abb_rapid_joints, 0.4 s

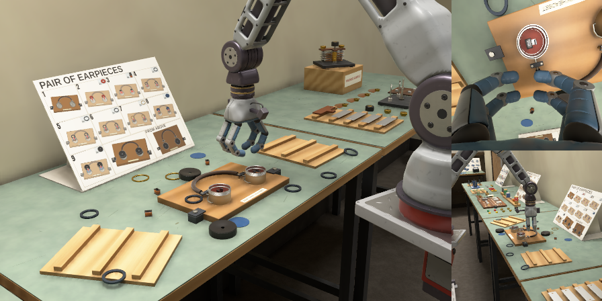R joints 79 35 110 0 34 -84, 374 -513 890, 0 0 -100, 100 9 0, 21, tips 18 -19 130, 18 18 130, -18 18 131, -18 -19 131. Torso joints 428. Camera 1047 502 1336, -49 -80 -34, -85 53 -2
MoveAbsJ [79.0,35.4,110.3,-0.2,34.3,-83.9], vmax, fine, tool0;
g_MoveTo 21.0;
Set_thumb [18.4,-18.6,130.2];
Set_index [18.4,18.4,130.3];
Set_middle [-18.4,18.2,130.7];
Set_ring [-18.4,-18.6,130.8];
Set_torso [427.7];

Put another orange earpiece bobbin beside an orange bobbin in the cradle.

MoveAbsJ [79.7,45.8,91.5,-0.7,42.8,-60.9], vmax, fine, tool0;
Set_thumb [18.4,-18.5,130.2];
Set_index [18.4,18.5,130.2];
Set_middle [-18.4,18.3,130.6];
Set_ring [-18.4,-19.0,131.0];
